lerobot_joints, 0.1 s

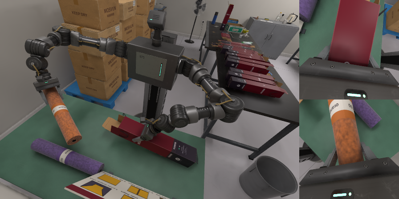R joints 116 59 -111 89 -66 26 -117, 580 -407 197, 24 39 -89, 89 -46 4, 68. L joints 93 41 -100 109 -42 11 -104, 521 100 107, 5 -65 -75, -100 -8 0, 85. Torso joints 664. Base. Camera 934 274 786, -70 -22 -68, -37 92 9
{"right_j1.pos": 116.3, "right_j2.pos": 59.1, "right_j3.pos": -111.4, "right_j4.pos": 89.1, "right_j5.pos": -65.8, "right_j6.pos": 25.6, "right_j7.pos": -116.8, "right_grip.pos": 62, "left_j1.pos": 92.8, "left_j2.pos": 40.9, "left_j3.pos": -100.2, "left_j4.pos": 109.0, "left_j5.pos": -41.7, "left_j6.pos": 10.9, "left_j7.pos": -104.1, "left_grip.pos": 77, "t1.pos": 664.3, "forward.pos": 0.0, "left.pos": 0.0, "turn_left.pos": 0.0}

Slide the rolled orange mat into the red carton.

{"right_j1.pos": 118.1, "right_j2.pos": 55.9, "right_j3.pos": -112.7, "right_j4.pos": 87.4, "right_j5.pos": -69.1, "right_j6.pos": 31.5, "right_j7.pos": -127.5, "right_grip.pos": 53, "left_j1.pos": 92.9, "left_j2.pos": 40.8, "left_j3.pos": -100.3, "left_j4.pos": 109.0, "left_j5.pos": -41.8, "left_j6.pos": 10.9, "left_j7.pos": -104.1, "left_grip.pos": 68, "t1.pos": 664.5, "forward.pos": 0.1, "left.pos": 0.0, "turn_left.pos": 0.0}
